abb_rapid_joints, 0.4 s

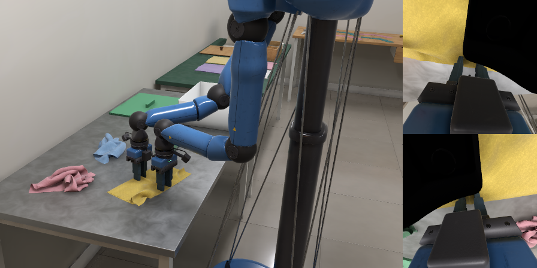R joints -35 23 61 0 -83 -127, 479 61 814, 0 0 -100, 32 95 0, 22. L joints -22 -7 99 0 -92 4, 364 99 814, 0 0 -100, -32 -95 0, 31. Torso joints 767. Base. Camera -131 1430 1612, 24 -89 -38, -96 -28 4
T_ROB_R: MoveAbsJ [-34.7,22.7,60.6,0.0,-83.2,-126.7], vmax, fine, tool0;
T_ROB_R: g_MoveTo 21.7;
T_ROB_L: MoveAbsJ [-22.0,-7.5,98.8,0.2,-91.5,3.5], vmax, fine, tool0;
T_ROB_L: g_MoveTo 31.3;
Set_torso [766.8];
Set_base [0.0,0.0,0.0];

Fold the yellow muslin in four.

T_ROB_R: MoveAbsJ [-34.5,23.0,59.8,0.1,-82.9,-126.9], vmax, fine, tool0;
T_ROB_R: g_MoveTo 6.0;
T_ROB_L: MoveAbsJ [-22.0,-7.5,98.4,0.3,-91.2,3.2], vmax, fine, tool0;
T_ROB_L: g_MoveTo 11.7;
Set_base [0.0,0.2,0.0];
